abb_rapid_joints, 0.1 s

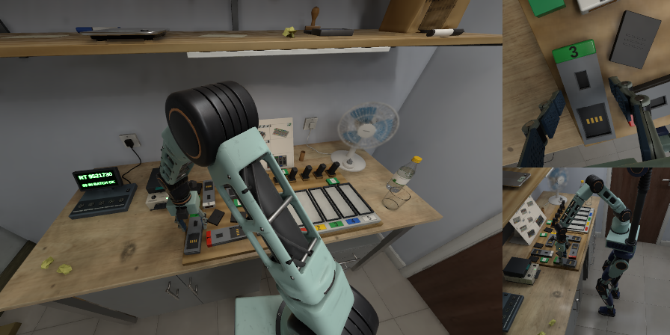R joints -43 38 3 105 -4 38 44, 372 347 64, 0 0 -100, 7 -100 0, 72. Torso joints 420. Base. Camera 4 131 703, 74 -4 -67, -6 -100 0
MoveAbsJ [-42.7,37.5,3.5,104.7,-3.5,38.1,44.3], vmax, fine, tool0;
g_MoveTo 72.4;
Set_torso [419.8];
Set_base [0.0,0.0,0.0];

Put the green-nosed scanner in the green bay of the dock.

MoveAbsJ [-42.7,38.2,3.4,104.7,-3.6,37.3,44.4], vmax, fine, tool0;
Set_base [0.2,0.1,0.0];
